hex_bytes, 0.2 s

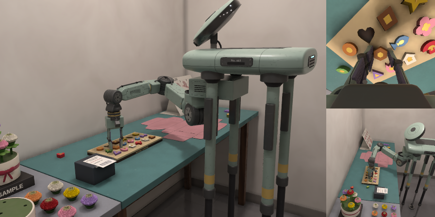R -248 490 1400, 0 100 0, 94 0 35, 39. Base. Camera 1331, 0 22 98, 100 2 0

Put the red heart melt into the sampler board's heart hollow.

8037F5770800800800AC9800800800
